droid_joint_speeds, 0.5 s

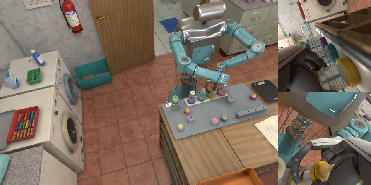R joints 95 15 -93 63 126 -92 -100, 469 -57 991, 0 0 -100, -85 53 0, 40, tips 15 18 124, 22 73 125, 4 73 125. L joints 89 20 -120 115 -14 -47 32, 468 -57 934, 87 -15 -47, 17 99 0, 44, tips 15 -16 124, 22 -76 125, 4 -75 125. Torso joints 321. Base. Camera 1231 -758 2063, -64 9 -76, 24 97 -9

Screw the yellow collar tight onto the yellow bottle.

[0.15, 0.62, -0.22, 1.04, -0.45, 1.33, 1.98, 0.75, 0.000, 0.008, -0.002, 0.000, -0.006, -0.001, 0.000, -0.005, -0.001, 0.00, 0.00, 0.00, 0.00, -0.01, 0.01, 0.00, 0.69, 0.000, 0.000, 0.000, 0.000, 0.000, 0.000, 0.000, 0.000, 0.000, 0.001, 0.000, 0.000, 0.000]
